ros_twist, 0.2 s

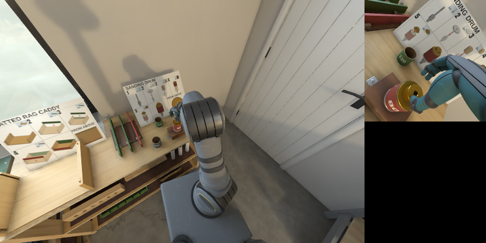R 508 15 150, -1 -1 -100, 92 39 -1, 45, tips 13 11 102, 20 69 105, 5 69 106. Base. Camera 11 136 726, 61 -20 -77, -32 -95 0

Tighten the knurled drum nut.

twist: {linear: {x: 0.002, y: -0.002, z: -0.002}, angular: {x: 0.00, y: 0.00, z: 0.00}}
gripper: {position: 0.055}
thumb: {thumb_x: 0.000, thumb_y: 0.025, thumb_z: 0.005}
index: {index_x: 0.000, index_y: 0.000, index_z: 0.000}
middle: {middle_x: 0.000, middle_y: 0.000, middle_z: 0.000}
cmd_vel: {linear: {x: 0.000, y: 0.000}, angular: {z: 0.00}}
